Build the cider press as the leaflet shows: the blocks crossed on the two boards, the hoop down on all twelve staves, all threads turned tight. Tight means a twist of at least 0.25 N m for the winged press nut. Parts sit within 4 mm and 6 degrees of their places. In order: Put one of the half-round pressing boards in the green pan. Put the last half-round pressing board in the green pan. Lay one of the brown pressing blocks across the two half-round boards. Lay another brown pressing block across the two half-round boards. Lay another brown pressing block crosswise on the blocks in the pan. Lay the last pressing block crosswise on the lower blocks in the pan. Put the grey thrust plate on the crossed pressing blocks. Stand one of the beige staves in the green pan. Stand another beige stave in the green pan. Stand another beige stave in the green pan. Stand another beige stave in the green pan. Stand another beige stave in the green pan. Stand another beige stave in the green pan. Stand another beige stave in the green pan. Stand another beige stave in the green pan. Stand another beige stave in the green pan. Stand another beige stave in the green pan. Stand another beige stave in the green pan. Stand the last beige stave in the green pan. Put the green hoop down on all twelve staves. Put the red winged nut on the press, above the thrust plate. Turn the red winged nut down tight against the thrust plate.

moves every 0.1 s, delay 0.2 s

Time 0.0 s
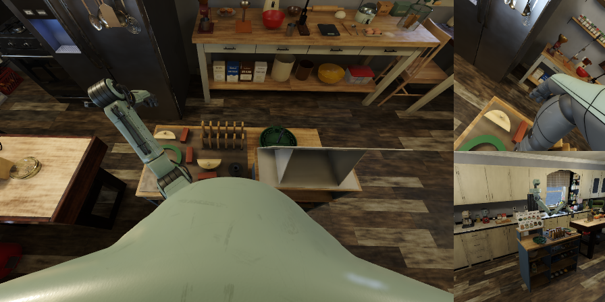C560 R409645379500600500503500600115t519487648i527625649m505626650r484626645e457639297

hold
R500497500
R500491500e500491500
R500482500e500482500
R500476500e500478500
R501475499e499478501
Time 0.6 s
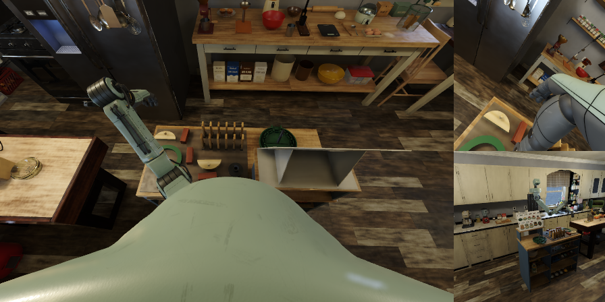C560 R409644379500600500503500600115t519487648i527625649m505626650r484626645e457640297

R501478500e500479501
R500481500e500480500
R500487500e502483498
R500494500
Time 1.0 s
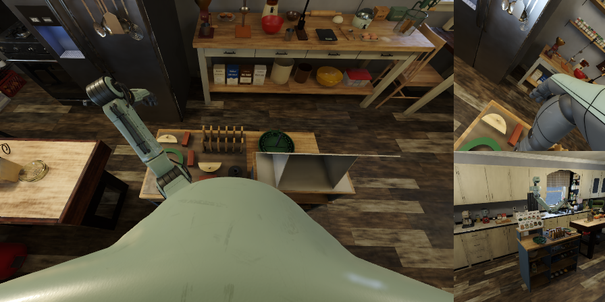C560 R409643379500600500503500600115t519487648i527625649m505626650r484626645e457640297

hold
hold
hold
hold
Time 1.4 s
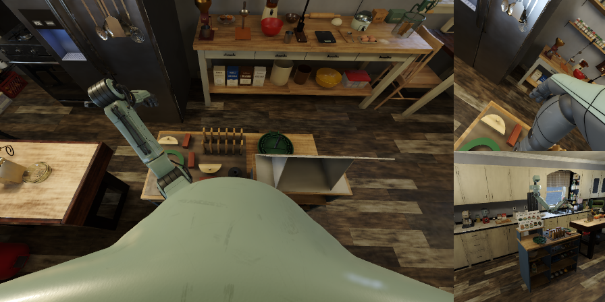C560 R409645379500600500503500600115t519487648i527625649m505626650r484626645e457639297

R504489508500499500500
R509478517500498500500
R514468526500497500500
R516462531500496500500
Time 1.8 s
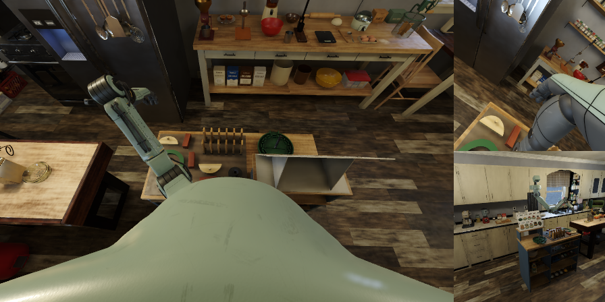C560 R410641381500600500502500600115t519487648i527625649m505626650r484626645e457638298

R517459533500496500500
R517459532500497500500
R517458532500497500500
R517459532501496500500
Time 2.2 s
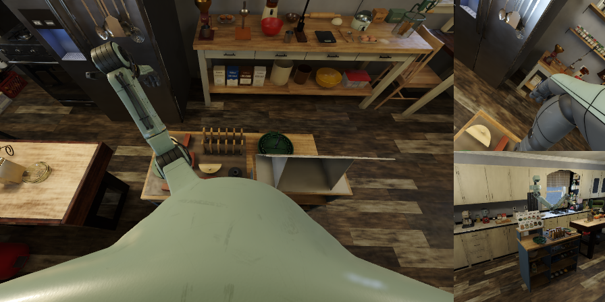C560 R417625394500600499496501600115t519487648i527625649m505626650r484626645e457628310

R517459532501496500500
R517459532501496500500
R516459532501496501500
R516461531500497501500
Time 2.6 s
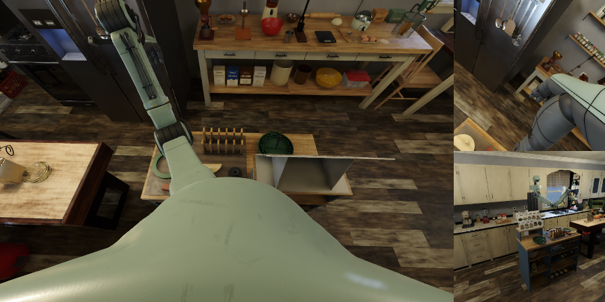C560 R424607409501600500491501600115t519487648i527625649m505626650r484626645e459613324

R514467526501498500500
R510476519501498500500
R504488509
hold
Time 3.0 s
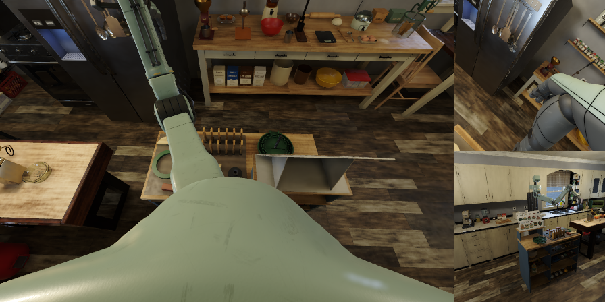C560 R431592421501600499486501599115t519487648i527625649m505626650r484626645e463595334

hold
R500500500
hold
B500500498
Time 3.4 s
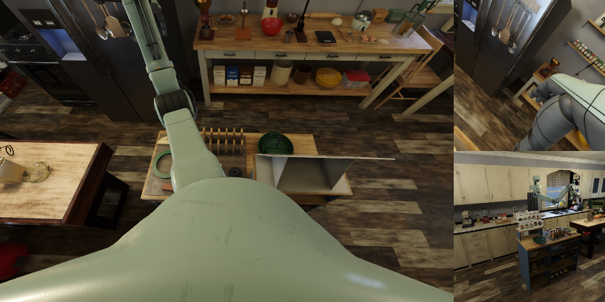C560 R431590423500600500485500599115t519487648i527625649m505626650r484626645e464592336

B500500494
B499500488
B498500483
B498500479
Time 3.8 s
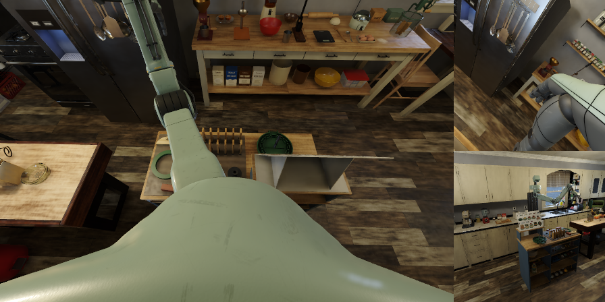C560 R431590423500600500485500599115t519487648i527625649m505626650r484626645e464592336

B498500475
R502500500 B498500471
B498500466
B498500462
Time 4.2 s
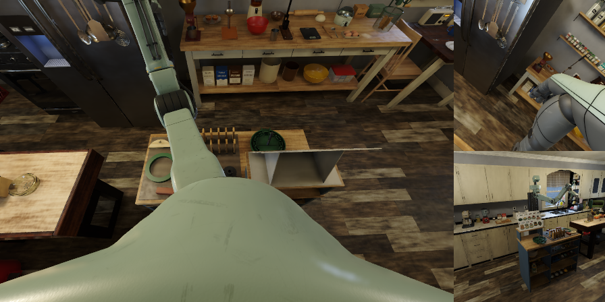C560 R431590423500600500485500599115t519487648i527625649m505626650r484626645e463592336

B497500459
B496500455
B496500451
R501499500 B496500448
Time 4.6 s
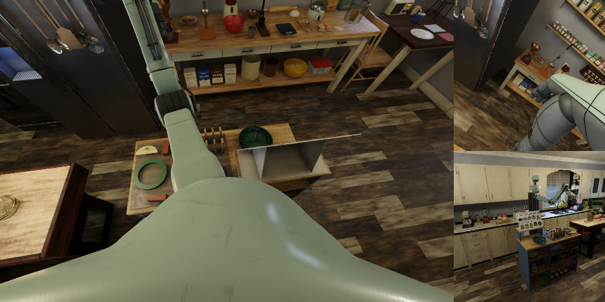C560 R432590423500600500485500599115t519487648i527625649m505626650r484626645e462592335

B496500445
B496500442
B496500439
B495500437
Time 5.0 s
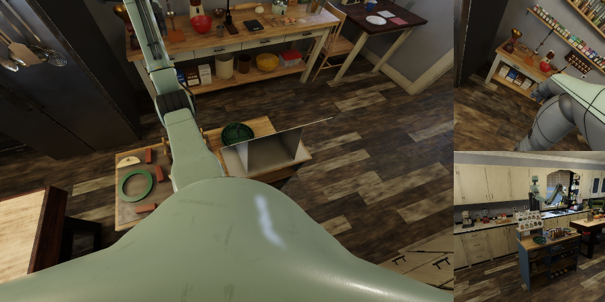C560 R432590423500600500485500599115t519487648i527625649m505626650r484626645e462592336

B495500435
B495500433
B495500432
R501500500 B494500431
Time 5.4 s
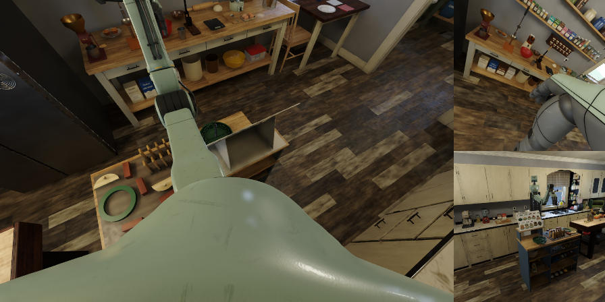C560 R432590423500600500485500599115t519487648i527625649m505626650r484626645e461592336

B494500430
B495500429
B495500429
B495500429
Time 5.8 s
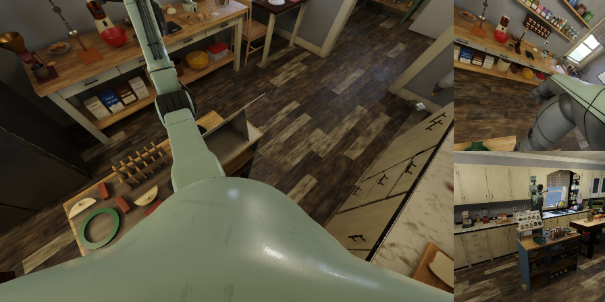C560 R432590423500600500485500599115t519487648i527625649m505626650r484626645e461592335

B495500430
B495500430
B494500431
B494500432
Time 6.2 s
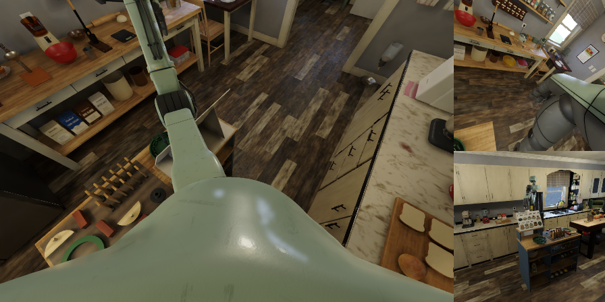C560 R432590423500600500485500599115t519487648i527625649m505626650r484626645e461592335

B495500434
B495500436
B495500439
B496500441
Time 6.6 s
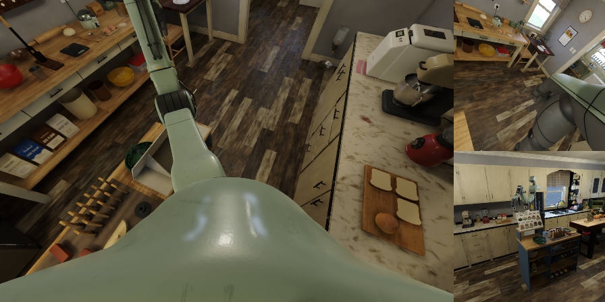C560 R432590423500600500485500599115t519487648i527625649m505626650r484626645e462592336

B496500443
B496500447
B496500450
R499500499 B496500454
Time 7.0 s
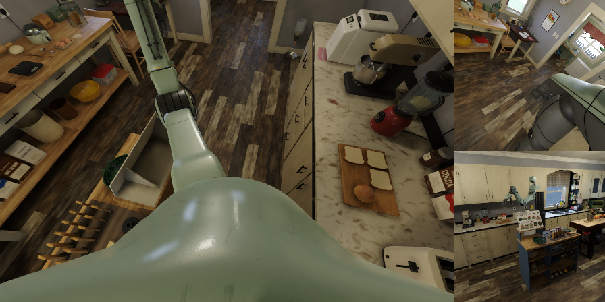C560 R432590423500600500485500599115t519487648i527625649m505626650r484626645e462592336

B496500457
B497500461
B497500465
R499500500 B498500469
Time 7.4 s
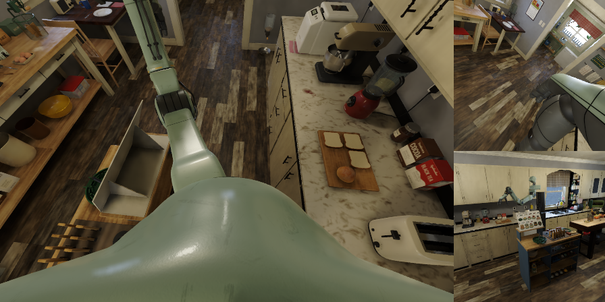C560 R432590423500600500485500599115t519487648i527625649m505626650r484626645e462592336

B498500473
B498500478
B498500483
R499499499 B499500487
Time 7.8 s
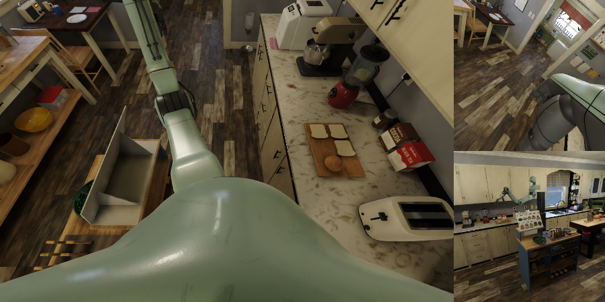C560 R431590423500600500485500599115t519487648i527625649m505626650r484626645e463592336

B499500492
R499500500 B500500496
hold
hold
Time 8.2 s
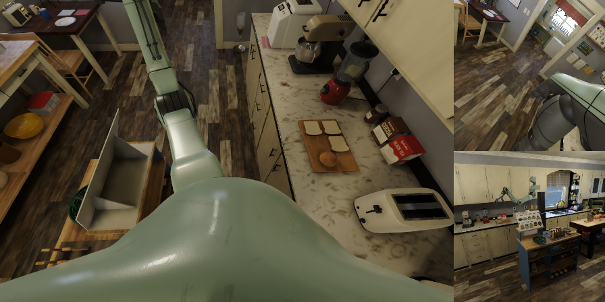C560 R431590423500600500485500599115t519487648i527625649m505626650r484626645e464592336

hold
hold
B502500501
B512500505
B526500512
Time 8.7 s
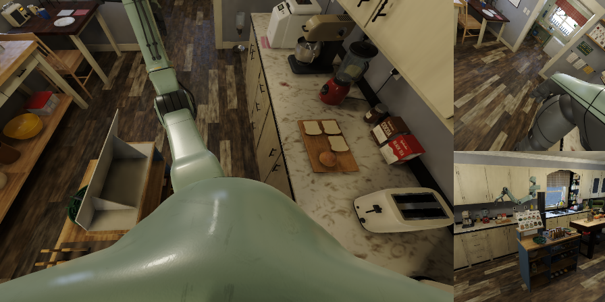C560 R431590423500600500485500599115t519487648i527625649m505626650r484626645e464592336

B538501518
B544501522
B543501520
B535501516
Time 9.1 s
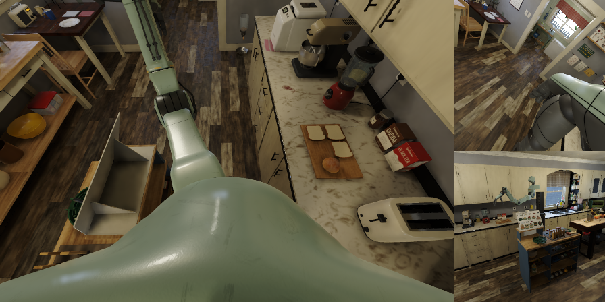C560 R431589423500600501486499599115t519487648i527625649m505626650r484626645e463592338

B522500510
B509500503
B505500499
B510500498
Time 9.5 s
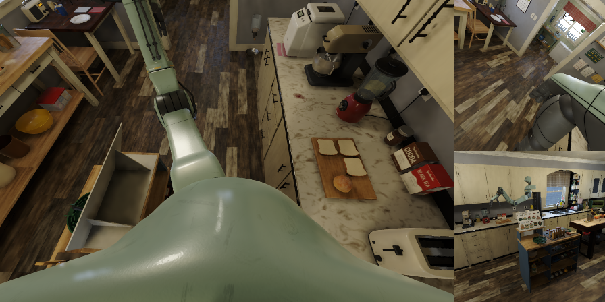C561 R431591422500600499485501599115t519487648i527625649m505626650r484626645e464591334

B518500499
B525500500
B532500500
B537500500
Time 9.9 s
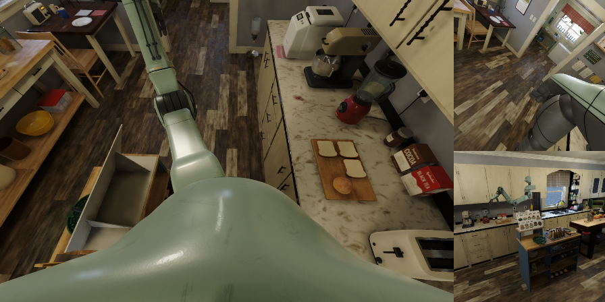C560 R431589423500600501485499599115t519487648i527625649m505626650r484626645e464592338

B542500501
B547500501
B552500500
B556500500
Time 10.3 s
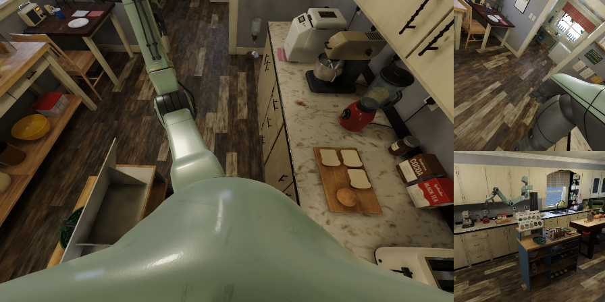C560 R431590423500600500485500599115t519487648i527625649m505626650r484626645e464592336

B559500500
B561500500
B563500500
B564500500
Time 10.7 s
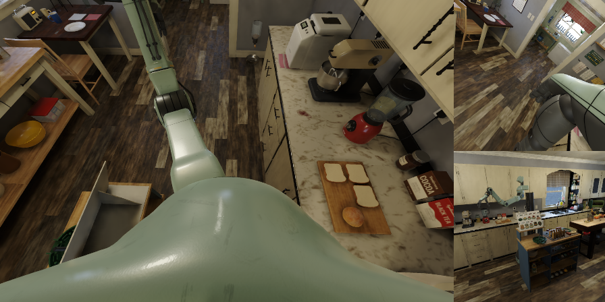C560 R431590423500600500486500599115t519487648i527625649m505626650r484626645e464592336

B564500500
B563500500
B562500500
B561500500
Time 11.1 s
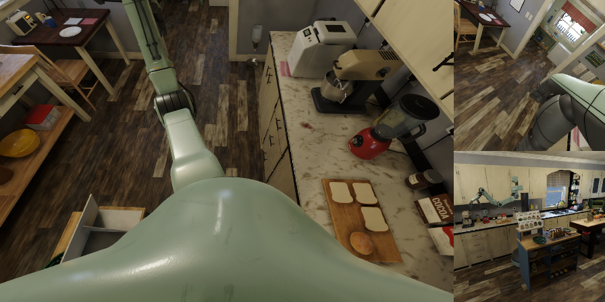C560 R431590423500600500485500599115t519487648i527625649m505626650r484626645e464592336

B558500500
B554500500
B549500499
B545500499
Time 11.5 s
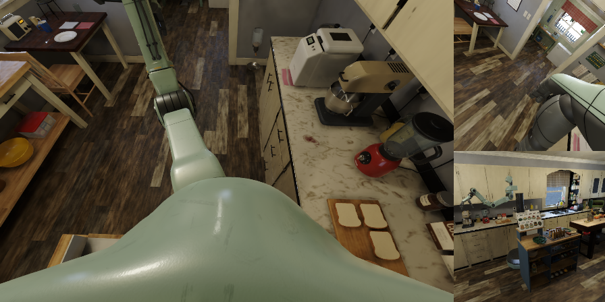C560 R431590423500600500485500599115t519487648i527625649m505626650r484626645e464592336

B540500500
B534500500
B528500500
B522500500
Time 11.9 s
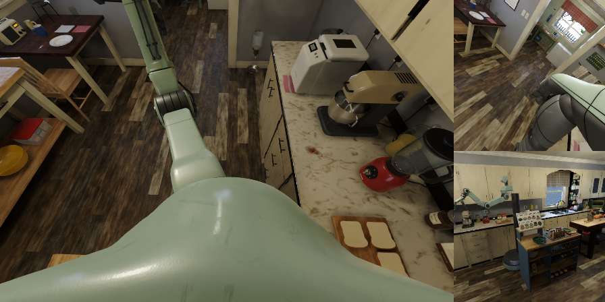C560 R431590422500600500485500599115t519487648i527625649m505626650r484626645e464592336

B515500500
B508500500
hold
B503500502
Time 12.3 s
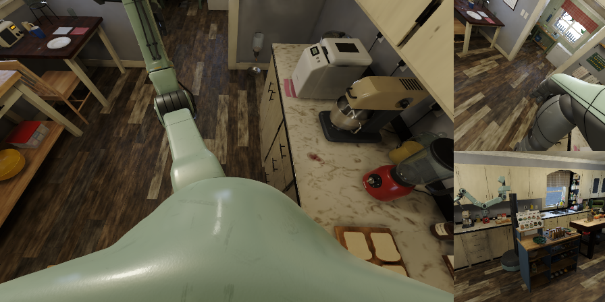C560 R431590422500600500485500599115t519487648i527625649m505626650r484626645e464592335

B507500506
B511500510
B514500513
B518500516
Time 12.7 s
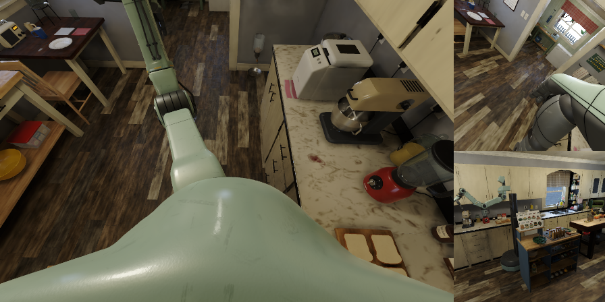C560 R431589423500600500485500599115t519487648i527625649m505626650r484626645e464592337

B523501520
R499499499 B526501524
B529501526
B533501528
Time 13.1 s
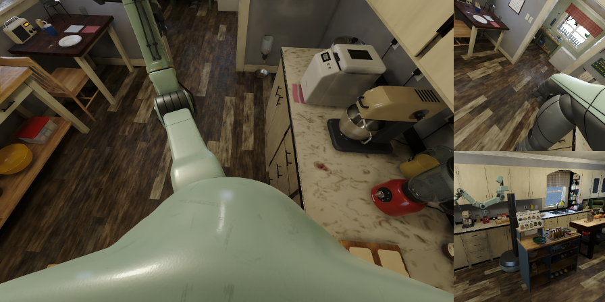C560 R431590423500600500486500599115t519487648i527625649m505626650r484626645e464592336

B537501531
B540501534
B543502538
R499500500 B546502541
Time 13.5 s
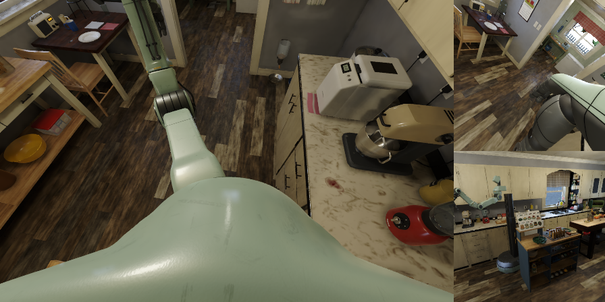C560 R431590423500600500486500599115t519487648i527625649m505626650r484626645e464592336

B548502541
B551502543
B553503547
B556503549
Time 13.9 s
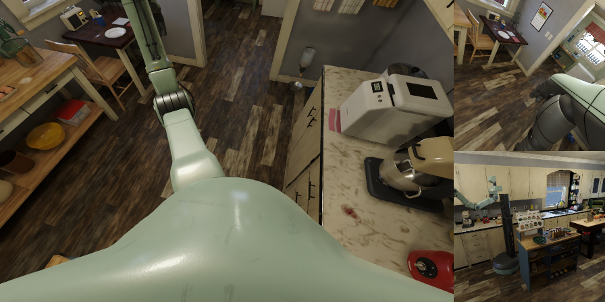C560 R431590423500600500486500599115t519487648i527625649m505626650r484626645e464592336

R498501500 B558503549
B560503550
B561503553
B563503555
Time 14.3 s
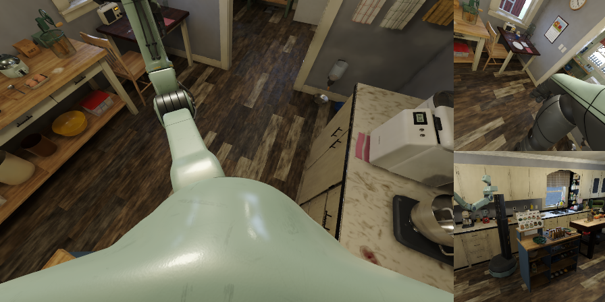C560 R431590422500600500486500599115t519487648i527625649m505626650r484626645e463592336

B564504556
B565504557
B566504556
B567504557
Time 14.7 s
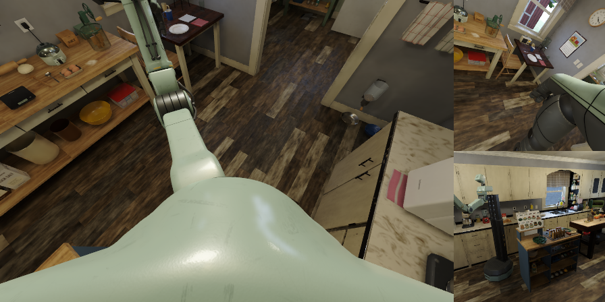C560 R431590422500600500485500599115t519487648i527625649m505626650r484626645e463592336

B568504558
B567504558
R499500500 B567504558
B567504557
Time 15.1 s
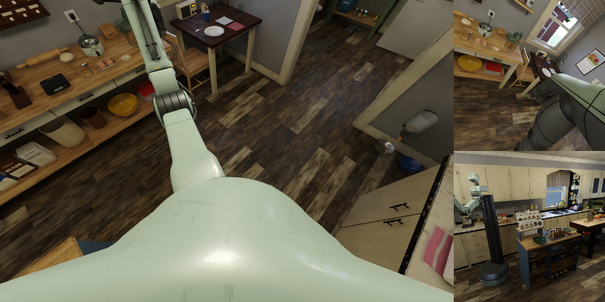C560 R431590422500600500485500599115t519487648i527625649m505626650r484626645e463592336

B566504557
B565504557
B565504555
B564504554
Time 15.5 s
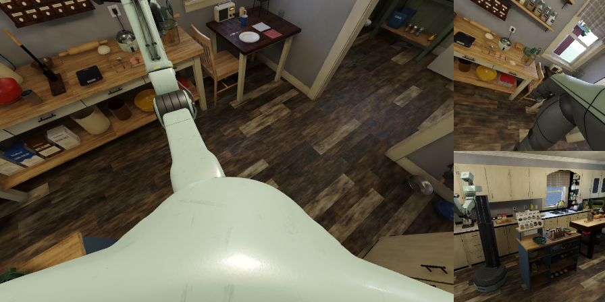C560 R431590422500600500485500599115t519487648i527625649m505626650r484626645e463592336

B562504553
B560503551
B559503549
B556503548
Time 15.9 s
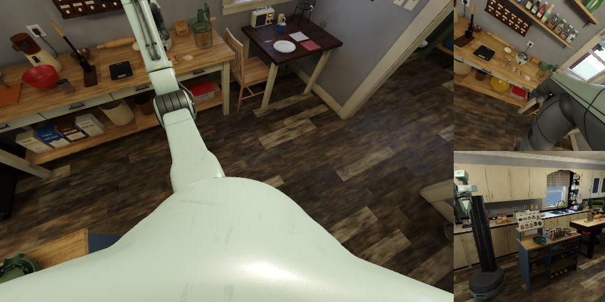C560 R430590422500600500485500599115t519487648i527625649m505626650r484626645e463592336

B554503546
B552503543
R500499499 B549502540
B546502537
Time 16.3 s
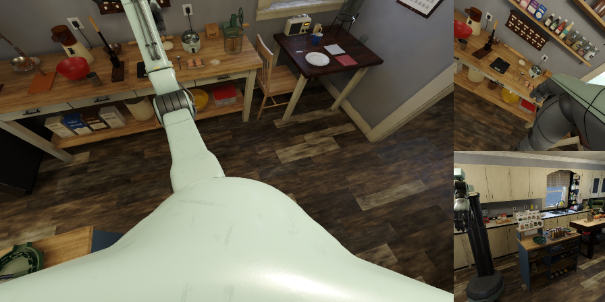C560 R431590422500600500485500599115t519487648i527625649m505626650r484626645e463592336

B544502536
B541502533
B538501529
R500500499 B534501526
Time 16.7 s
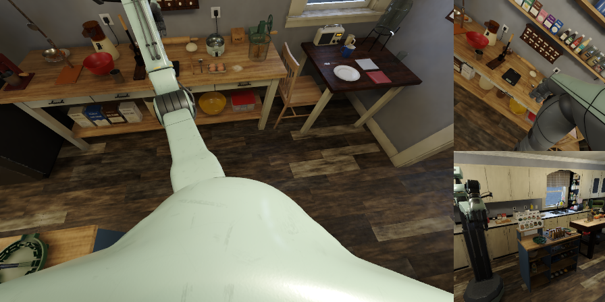C560 R431590422500600500485500599115t519487648i527625649m505626650r484626645e463592336

B531501524
R501499499 B527501521
B524501517
R501499499 B520500514
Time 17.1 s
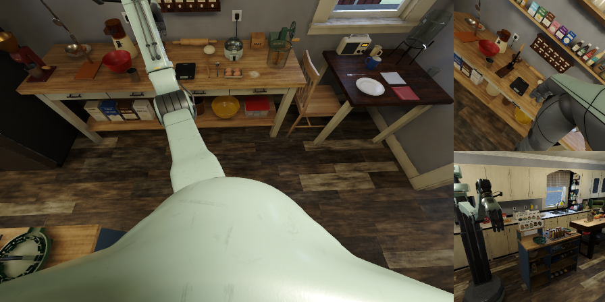C560 R431590422500600500485500599115t519487648i527625649m505626650r484626645e464592336

B516500511
B512500510
B509500509
B505500506
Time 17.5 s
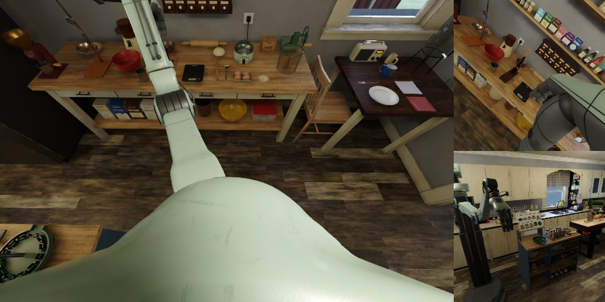C560 R431590422500600500486500599115t519487648i527625649m505626650r484626645e464592336

B502500504
B503500504
B506500508
B510500510
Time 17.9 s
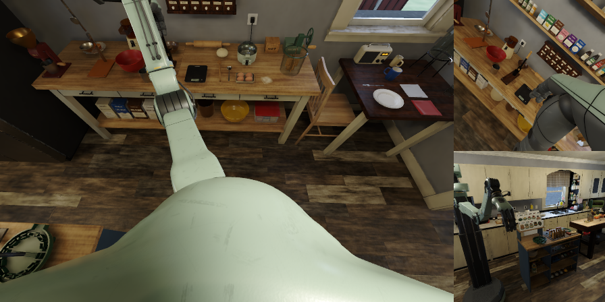C560 R431590422500600500485500599115t519487648i527625649m505626650r484626645e464592336

B515500513
B519500515
R500501502 B522500517
B525501520
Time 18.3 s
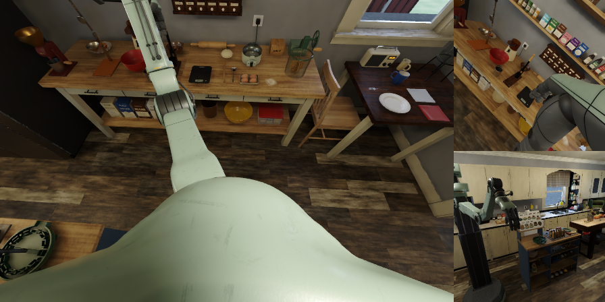C560 R431589423500600500485500599115t519487648i527625649m505626650r484626645e464592337

R500500500 B529501524
B533501526
R499501501 B536501529
B540501534
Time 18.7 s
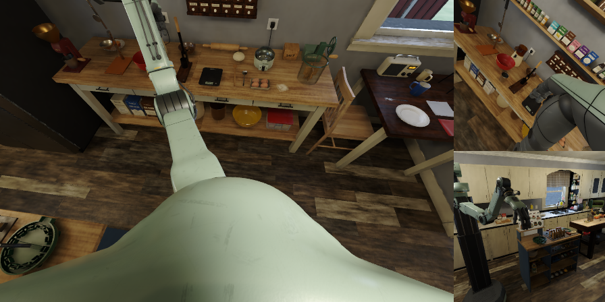C560 R431590423500600500485500599115t519487648i527625649m505626650r484626645e463592337

B543501537
R499500500 B545502540
B548502542
B551502543
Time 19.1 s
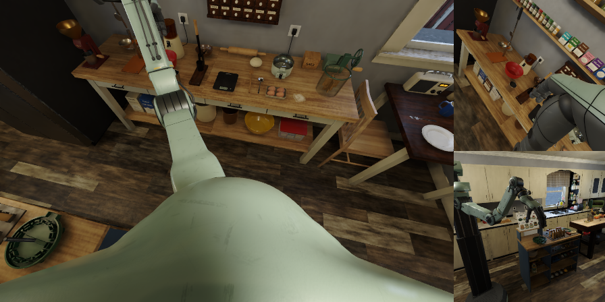C560 R431590423500600500485500599115t519487648i527625649m505626650r484626645e464592336

B553502546
B555502550
B558503551
B560503553
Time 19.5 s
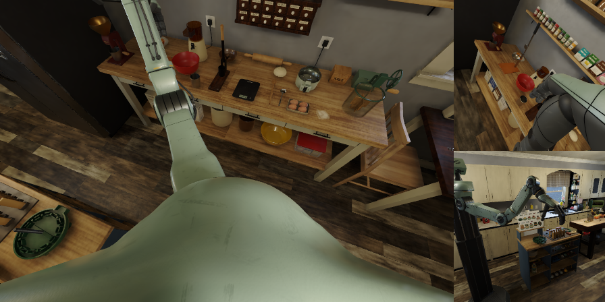C560 R431590422500600500485500599115t519487648i527625649m505626650r484626645e463592336

B561503554
B563503555
R499500500 B564504556
R499500500 B565504558
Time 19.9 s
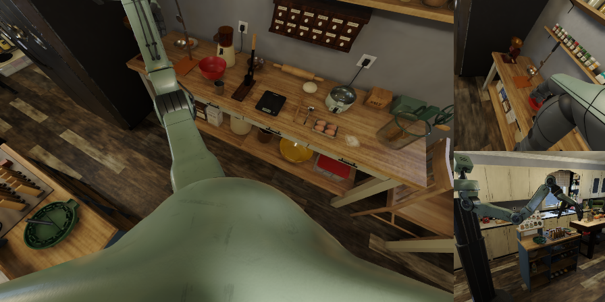C560 R431590422500600500485500599115t519487648i527625649m505626650r484626645e463592336

B566504557
B567504557
B566504558
B567504558
